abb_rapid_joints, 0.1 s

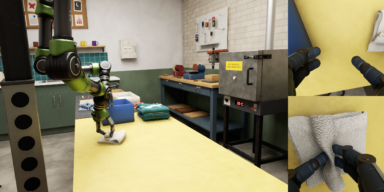R joints -46 -16 88 17 -74 76, 275 -52 839, 34 -21 -92, 75 -53 40, 5, tips 0 -21 143, 12 1 147, -12 0 146. L joints -8 -16 107 37 -101 67, 339 118 953, 10 -2 -99, -54 -84 -4, 52, tips 0 35 146, 12 -34 146, -12 -34 147. Torso joints 840. Base. Camera -110 -1109 1227, 49 86 -17, 86 -50 -4
T_ROB_R: MoveAbsJ [-46.3,-16.1,88.3,16.9,-74.1,75.7], vmax, fine, tool0;
T_ROB_R: g_MoveTo 4.9;
T_ROB_R: Set_thumb [0.0,-21.1,142.9];
T_ROB_R: Set_index [11.5,1.4,147.4];
T_ROB_R: Set_middle [-11.5,0.5,145.6];
T_ROB_L: MoveAbsJ [-8.1,-15.9,106.6,36.9,-101.4,66.9], vmax, fine, tool0;
T_ROB_L: g_MoveTo 52.1;
T_ROB_L: Set_thumb [0.0,35.3,145.9];
T_ROB_L: Set_index [11.5,-33.8,146.4];
T_ROB_L: Set_middle [-11.5,-33.9,146.8];
Set_torso [840.4];
Set_base [0.0,0.0,0.0];

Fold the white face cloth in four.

T_ROB_R: MoveAbsJ [-46.7,-16.1,88.3,17.0,-73.9,76.1], vmax, fine, tool0;
T_ROB_R: g_MoveTo 0.0;
T_ROB_R: Set_thumb [0.0,-3.6,136.7];
T_ROB_R: Set_index [11.5,-14.3,137.6];
T_ROB_R: Set_middle [-11.5,-11.5,138.1];
T_ROB_L: g_MoveTo 52.3;
T_ROB_L: Set_thumb [0.0,35.9,145.6];
T_ROB_L: Set_index [11.5,-33.9,146.4];
T_ROB_L: Set_middle [-11.5,-34.3,146.9];
